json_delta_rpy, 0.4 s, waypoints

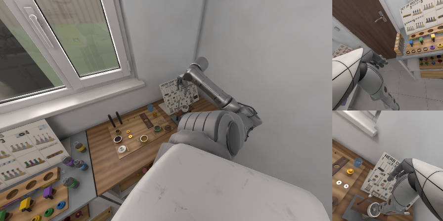R 254 -732 330, -1 1 -100, 80 -60 -1, 43, tips 12 10 134, 16 92 136, 7 47 80, -11 43 72. L 451 510 372, 0 0 -100, -100 0 0, 104, tips 9 10 133, 25 -112 135, 6 -113 135, -11 -113 131. Base. Head -66 44. Camera 84 -75 775, 29 -66 -70, -91 -40 0

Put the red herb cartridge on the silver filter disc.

{"right": {"position": {"x": 88.4, "y": 98.8, "z": -69.7}, "rotation": {"roll": 0.0, "pitch": -0.6, "yaw": 15.0}, "grip": 0.41, "thumb": {"thumb_x": 0.3, "thumb_y": 0.1, "thumb_z": 0.0}, "index": {"index_x": 0.0, "index_y": 0.2, "index_z": 0.0}, "middle": {"middle_x": -0.1, "middle_y": 0.2, "middle_z": -0.4}, "ring": {"ring_x": 0.0, "ring_y": 0.0, "ring_z": 0.1}}, "left": {"position": {"x": 0.3, "y": -0.2, "z": 0.0}, "rotation": {"roll": -0.1, "pitch": 0.0, "yaw": 0.0}}, "base": {"forward": 0.0, "left": 0.2, "turn_left": 0.0}}
